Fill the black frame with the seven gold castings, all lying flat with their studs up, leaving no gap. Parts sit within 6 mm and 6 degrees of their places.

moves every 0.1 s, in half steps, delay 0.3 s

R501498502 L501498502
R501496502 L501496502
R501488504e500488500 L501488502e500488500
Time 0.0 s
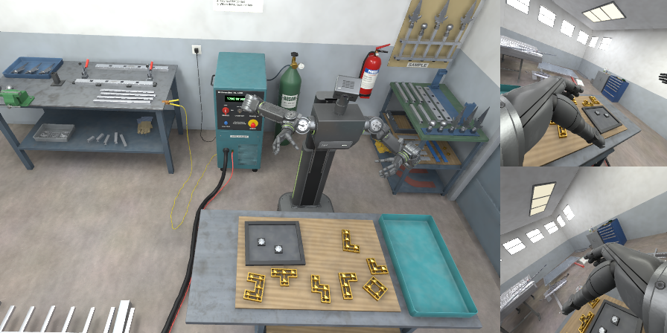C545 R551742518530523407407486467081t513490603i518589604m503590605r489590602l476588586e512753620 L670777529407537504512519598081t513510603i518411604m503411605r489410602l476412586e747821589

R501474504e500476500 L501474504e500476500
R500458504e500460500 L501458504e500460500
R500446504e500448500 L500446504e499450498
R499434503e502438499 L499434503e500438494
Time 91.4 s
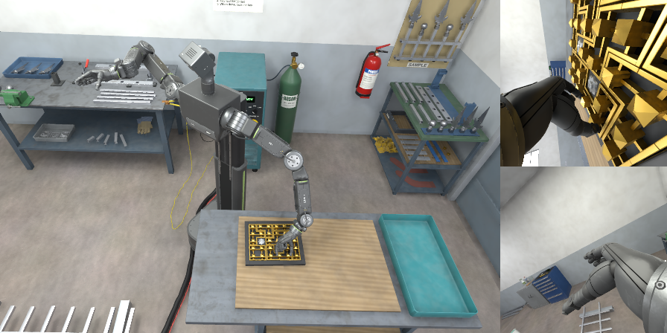C545 R328696565463523410407486535081t513490603i518589604m503590605r489590602l476588586e363707669 L555854450502574432600499501035t513492605i512428605m505462553r491464547l482465543e561764523

L501498502494500500500t500494500i501506500
Lt500501500i500499500
Lt500501500i499499500
Lt500502500i499499500
Lt500502500i500498500
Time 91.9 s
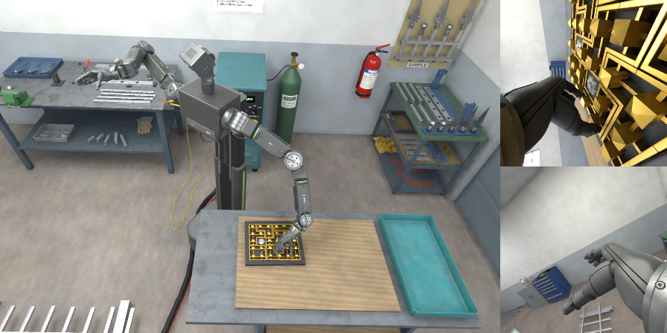C545 R328696565463523410407486535081t513490603i518589604m503590605r489590602l476588586e363707669 L555854450501572431600499501036t513493605i512427605m505462553r491464547l482465543e561764524

Lt500507500i500495500m500500501r500501501l500501501
Lt500507500i501493500m500501505r500500503
Li501496500m500502506r500500504l500502504
L499494503t500501500i501500500m500501506r500501503l500501503
L499488503i500501500m500500505r501503504l501502503
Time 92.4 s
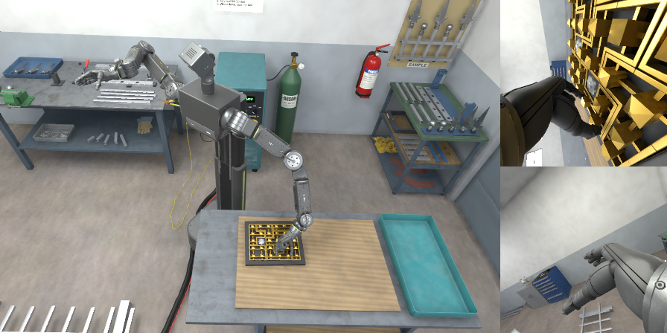C545 R328696565463523410407486535081t513490603i518589604m503590605r489590602l476588586e363707669 L555854450501572430600499501044t513499605i512422605m505462553r491465548l481465543e561764524

L500476500r500502503l501500504
L500462500l501500503
L501450502t499503500i500497500r500500501
L500442506498498501500r500500501l500500501e524442512
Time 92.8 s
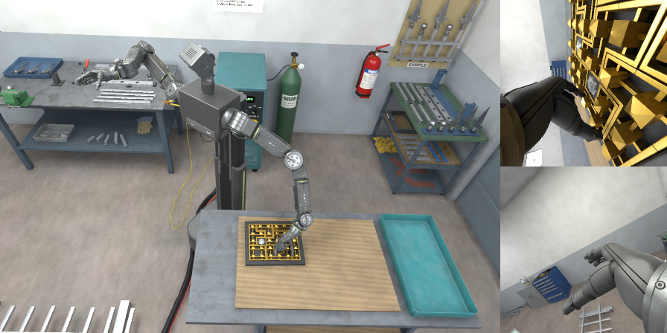C545 R328696565463523410407486535081t513490603i518589604m503590605r489590602l476588586e363707669 L555853450502572430600499501047t513502605i513420605m505464561r492467553l482468547e562763524

L497438510499498503500e528460541
L502434510498498501500r500499501e530492580
L507430508498496501500e527512594
L514428508e519520595
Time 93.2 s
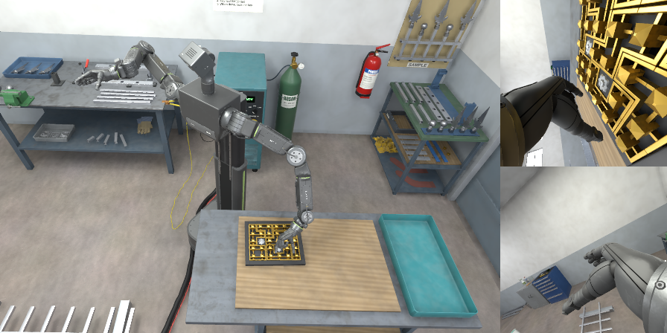C545 R328696565463523410407486535081t513490603i518589604m503590605r489590602l476588586e363708669 L555844451502572430600499502052t512505605i512417605m505464562r492467555l482467550e566754525

L517430511496494500500e512522589
L525432527493488498500e507528604
L539438545491478499500e500534620
L555448565489470498500e491536634
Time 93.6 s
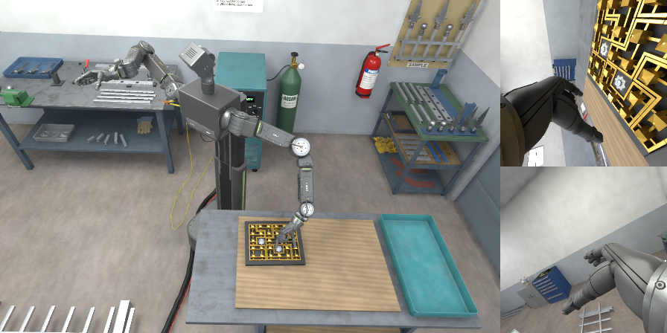C545 R328696565463523410407486535081t513490603i518589604m503590605r489590602l476588586e363707669 L556834452503572430600499503052t512505605i512417605m505464562r492466555l482467550e569756540

L564464578489466498500e480538634
L567478586487462499500e469542627
L563488583487462499500e460546616
L557494572489466500500e456544598
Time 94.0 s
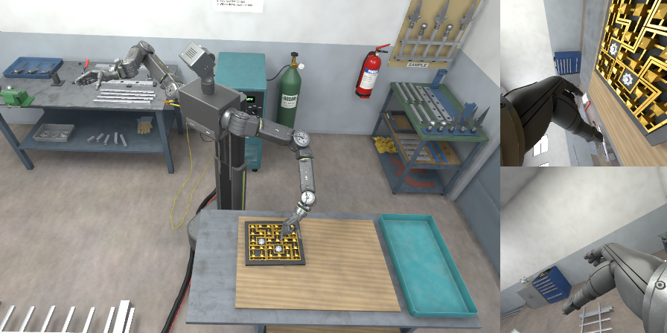C545 R328696565463523410407486535081t513490603i518589604m503590605r489590602l476588586e362708669 L564824461514568428598499518052t512505605i512417605m505464562r492466555l482467550e569761560

L549498561491472499500e458540576
L536500544493480498500e464532552
L524500529497486497500e474522533
Le485514516
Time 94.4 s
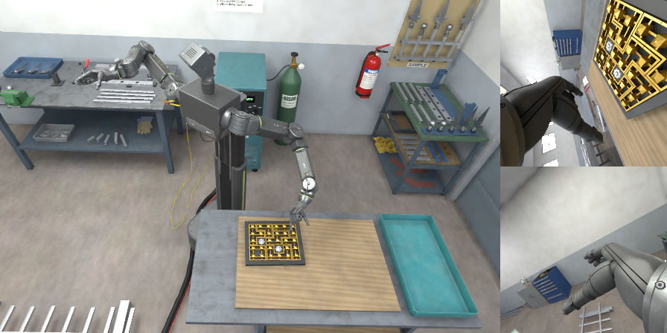C545 R328696566463523410407486535081t513490603i518589604m503590605r489590602l476588586e362708669 L574822472527563428594500535052t512505605i512417605m505464562r492466555l482467550e563768578

L505500507
hold
hold
hold
